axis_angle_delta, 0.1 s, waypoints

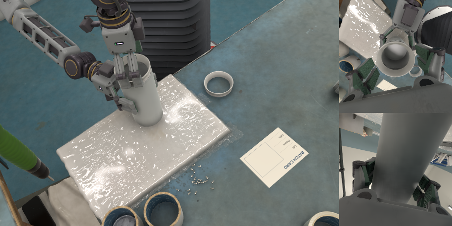R 596 27 112, 41 91 1, -91 41 1, 89. L 593 20 215, 0 0 -100, -98 -21 1, 99. Camera 1044 241 742, -52 -18 -84, -14 98 -12

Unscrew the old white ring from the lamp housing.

right position: 0.0 0.0 0.0; rotation: 0.29 0.95 -0.14 0.7; gripper: 7.9
left rotation: 0.01 0.01 -1.00 6.5; gripper: 9.9
